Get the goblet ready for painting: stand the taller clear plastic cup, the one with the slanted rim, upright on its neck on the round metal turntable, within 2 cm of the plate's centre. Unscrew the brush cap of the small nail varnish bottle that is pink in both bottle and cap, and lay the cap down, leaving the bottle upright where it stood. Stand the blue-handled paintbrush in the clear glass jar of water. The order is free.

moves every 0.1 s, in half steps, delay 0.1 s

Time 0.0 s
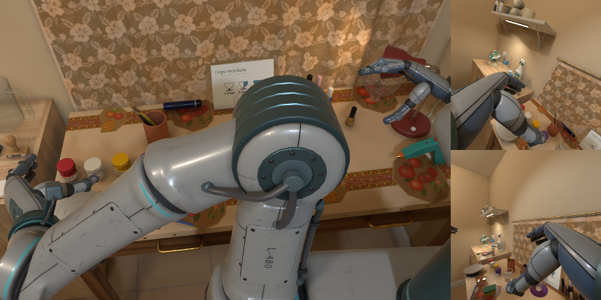C550 R578634403415550488456441568093t515490622i521603619m504605623r487605619l472601598e672611322 L430625347524547585595507469093t515510622i521397619m504395623r487394619l472398598e513561306

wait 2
L498500505501500502500
L494498513502502506500
L492498520501502510500
L488498527503502514500
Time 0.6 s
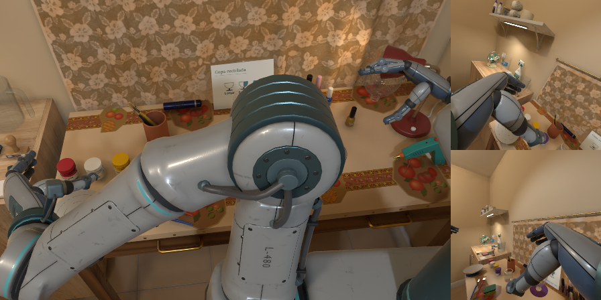C550 R578634403415550488456441568093t515490622i521603619m504605623r487605619l472601598e672611322 L429625349523547585594510469093t515510622i521397619m504395623r487394619l472398598e512561306

L487498536505502515500
L485498543507502519500e477498502
L481498549508502523500e475498500
L479498556508500523500e472500505
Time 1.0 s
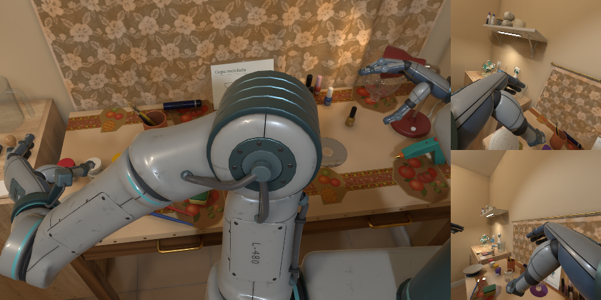C550 R578634403415550488456441568093t515490622i521603619m504605623r487605619l472601598e672611322 L426625357518546587592524468093t515510622i521397619m504395623r487394619l472398598e508561307

L481500562508498525500e472502510
L483500567509496526500e468502511
L484504569508492525500e465504510
L484506571510490522500e463506511
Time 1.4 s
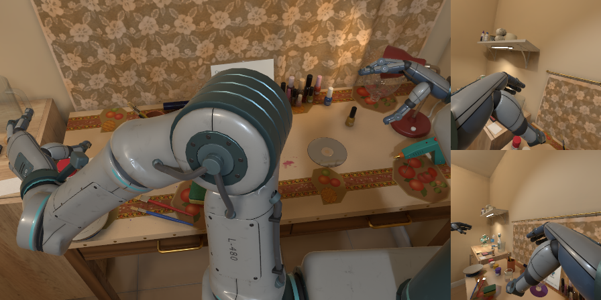C550 R578634403415551488456441568093t515490622i521603619m504605623r487605619l472601598e672611322 L422624371508543590586543471093t515510622i521397619m504395623r487394619l472398598e502562309

L486508570509486520500e462508511
L489512572508482518500e462508511
L493516570505480515500e460510512
L496522569503478509500e459512510
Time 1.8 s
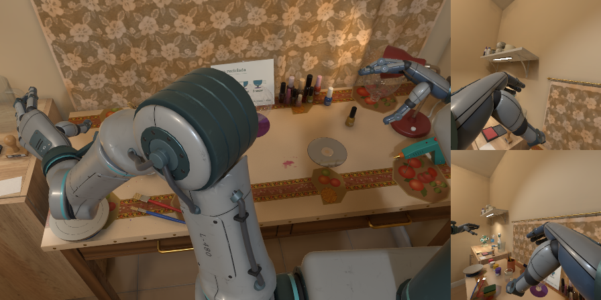C550 R578634403415551488456441568093t515490622i521603619m504605623r487605619l472601598e672611322 L418627387492538592581557483093t515510622i521397619m504395623r487394619l472398598e493563311

L501526563499476504500e460512507
L508530559497474499500e462512507
L514534554493474492500e462514507
L522540552489476487500e461514505
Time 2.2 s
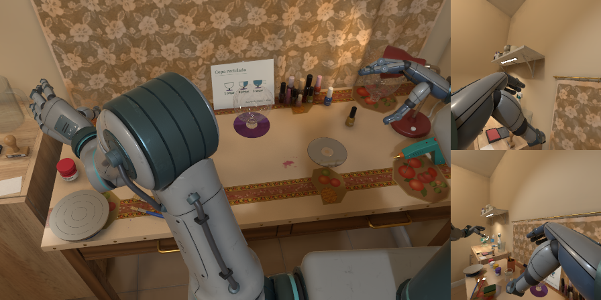C550 R578634403415551488456441568093t515490622i521603619m504605623r487605619l472601598e672611322 L418633401475539589582558498093t515510622i521397619m504395623r487394619l472398598e484566313

L529544547485480482500e461516505
L537544545483482476500e463516502
L544544542481486470500e464518500
L554542539480492467500e464518500
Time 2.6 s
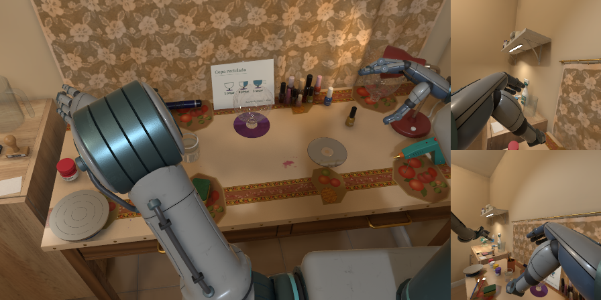C550 R578634403415551488456441568093t515490622i521603619m504605623r487605619l472601598e672611322 L425643411470553579589545505093t515510622i521397619m504395623r487394619l472398598e476570315

L563536535482498466500e465516497
L569530533484502465500e467516497
L569522529484506465500e472516497
L573514528484508465500e473516495
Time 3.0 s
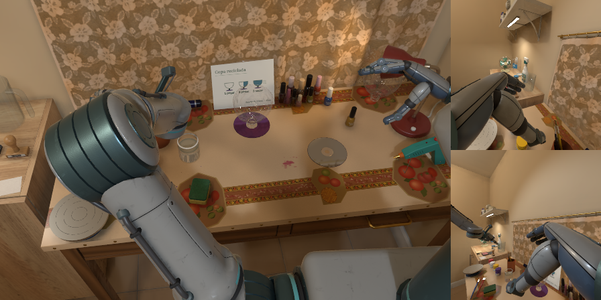C550 R578634403415551488456441568093t515490622i521603619m504605623r487605619l472601598e672611322 L440651418484569571598521501093t515510622i521397619m504395623r487394619l472398598e469574315

L572506524487510469500e475516496
L567500521490512470500
L562494519493514473500
L556490516496514476500
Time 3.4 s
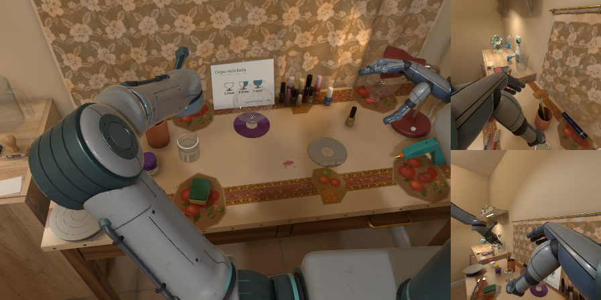C550 R578634403415550488456441568093t515490622i521603619m504605623r487605619l472601598e672611322 L456652423507576564600497493093t515510622i521397619m504395623r487394619l472398598e464577315

L547490513497512480500
L535490509497508484500
L527492505498506488500
L518494502500506494500
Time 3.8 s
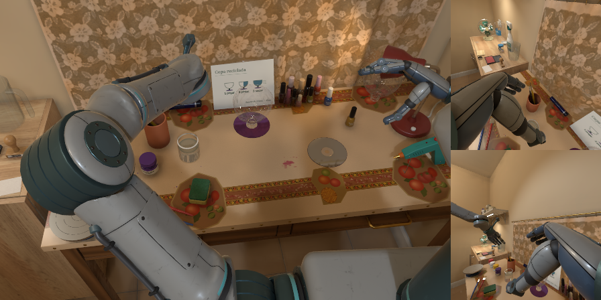C550 R578634403415550488456441568093t515490622i521603619m504605623r487605619l472601598e672611322 L466650425522576561598483486093t515510622i521397619m504395623r487394619l472398598e461579314

hold
hold
hold
L510508511t500492500i500507502m500508500r500508500l500506503
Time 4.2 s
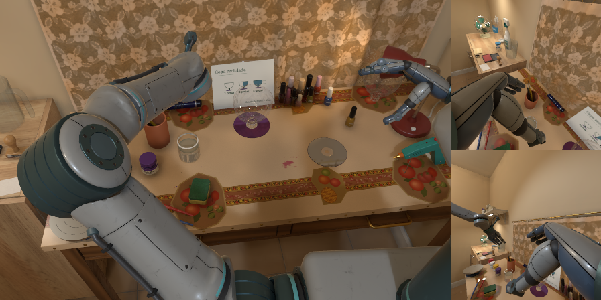C550 R578634403415550488456441568093t515490622i521603619m504605623r487605619l472601598e672611322 L468649426525575561597481484093t515510622i521397619m504395623r487394619l472398598e460579313

L521514524t500488500i500511503m500512500r500512500l500508504
L535524539t500489500m500512500r500511500l500507504
L547532549t500488500i500508502m500512500r500510500l500505503
L558538558499500498500t500488500i500513501m500512500r500511500l501507503
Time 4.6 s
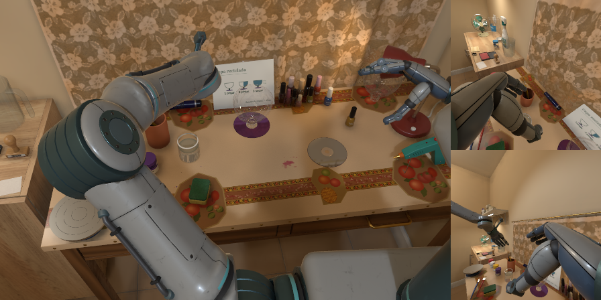C550 R578634403415551488456441568093t515490622i521603619m504605623r487605619l472601598e672611322 L474653432525575561597481484076t515498622i521407622m504407623r488407620l472406602e463580320

L562542563t500490500i500517501m500512500r500511500l501509503
L563542565t500493500m500512500r500510500l500510503
L565542566t500495500i500511500m500512500r500511500l500510503
L563542565t500495500i500506500m500505500r500507500l500510502
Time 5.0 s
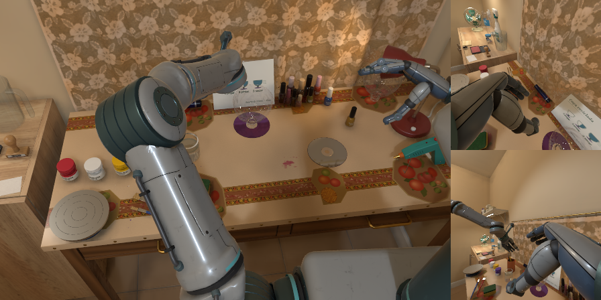C550 R578634403415551488456441568093t515490622i521603619m504605623r487605619l472601598e672611322 L487662446525576560597480484048t515486622i521424623m504423623r488420620l472417606e473585336

L561544566t500494500m500504500r500506500l500504501
L551550567t500493500l500505501
L541554569t500499499i500504499m500503499
L526554563t501483495i499511498m500506498
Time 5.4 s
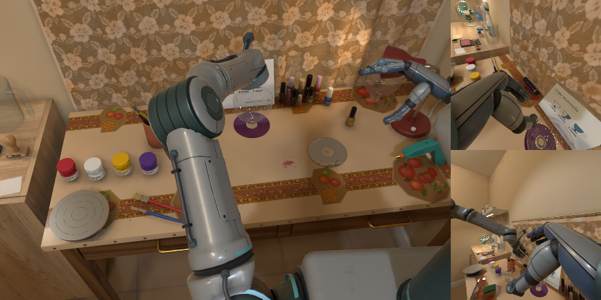C550 R578634403415551488456441568093t515490622i521603619m504605623r487605619l472601598e672611322 L499673460525576560597480484035t515479622i521429623m504429623r488428620l472425608e485596350

L514550554t500495499i500502500m500501500
L505538540t501487497i500504499m500502499
L503524527t499506502i500493501m500497501
L500510513
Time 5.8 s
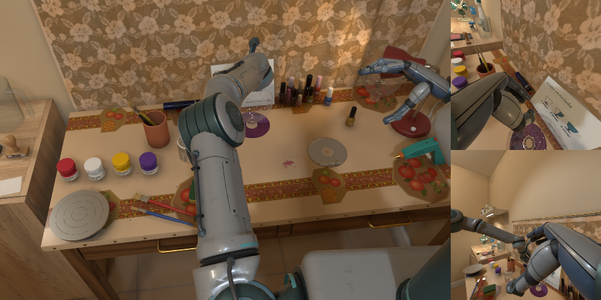C550 R578634403415551488456442568093t515490622i521603619m504605623r487605619l472601598e672611322 L503683471525576560597480484019t516468620i521435622m504432622r488428620l472427608e493612359

hold
hold
L498500501
hold
L500504500
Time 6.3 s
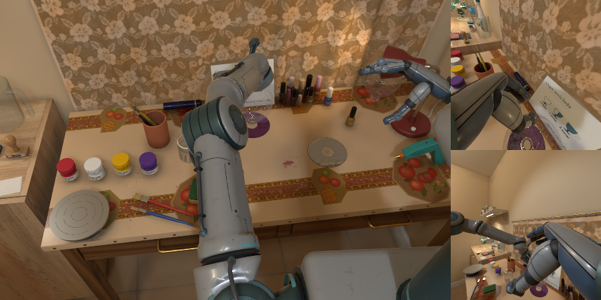C550 R578634403415550488456441568093t515490622i521603619m504605623r487605619l472601598e672611322 L503684472525575561597480484031t515476622i521429623m504429623r488428620l472427608e495614360

L501516497
L502534495
L502546495
L502552495
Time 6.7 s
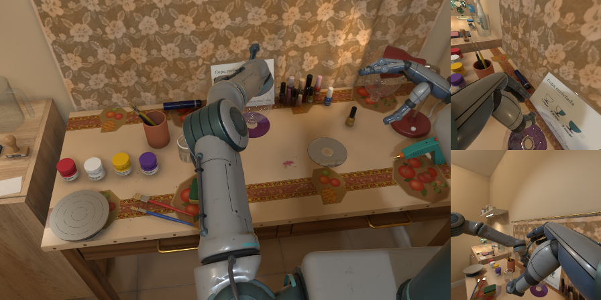C550 R578634403415550488456441568093t515490622i521603619m504605623r487605619l472601598e672611322 L503689471525575561597480484031t515476622i521429623m504429623r488428620l472427608e495616360

L501550497
L501546497
L502540499
L500532500
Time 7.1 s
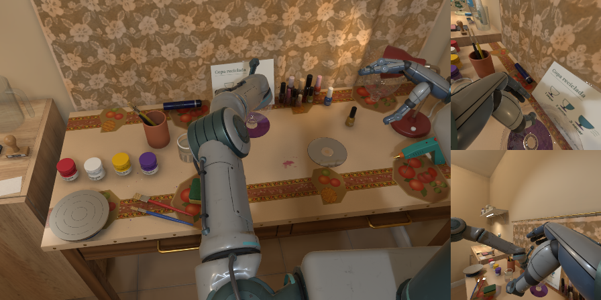C550 R578634403415550488456441568093t515490622i521603619m504605623r487605619l472601598e672611322 L503699470525575561597480484031t515476622i521429623m504429623r488428620l472427608e496622361

L498516501
L500506500
hold
hold
Lt500495500i500506500m500505500r500506500l500503500
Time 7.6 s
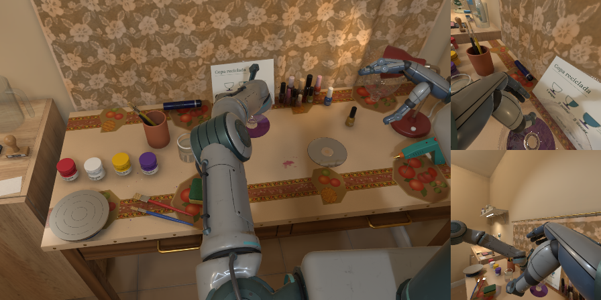C550 R578634403415550488456441568093t515490622i521603619m504605623r487605619l472601598e672611322 L503703471525575561597480484031t515476622i521429623m504429623r488428620l472427608e497625362

hold
Lt500495500i500506500m500505500r500507500l500503500
Lt500496500i500506499m500505500r500506500l500503500
Lt500497500i500506499m500505500r500506500l500504500
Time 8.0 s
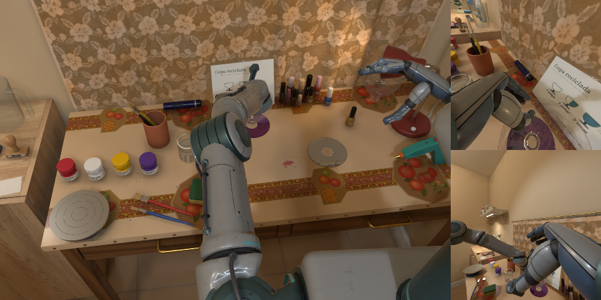C550 R578634403415550488456441568093t515490622i521603619m504605623r487605619l472601598e672611322 L503703471525575561597480484020t515471622i521435623m504435623r488435620l473430608e497625362

Lt500497500m500505500r500506499l500504500
Lt500496500m500505500r500506499l500505500
Lt500496500m500505500r500506500l500506500
Lt500496500m500505500l500506500
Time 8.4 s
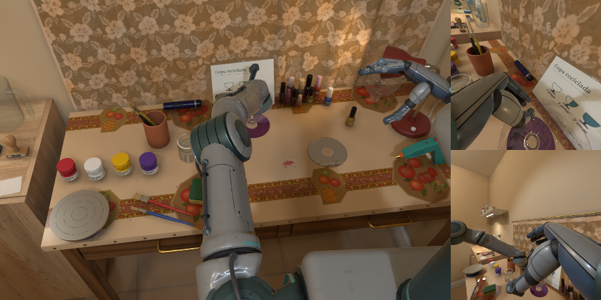C550 R578634403415550488456441568093t515490622i521603619m504605623r487605619l472601598e672611322 L503703471525575561597480484010t515467622i521441622m504441623r488443619l473436608e497625362

Lt500496500i500496501m500505500r500505500l500507499
Lt500496500m500505500l500507499
Lt500496500r500502500
Lt500498500m500501500l500502500
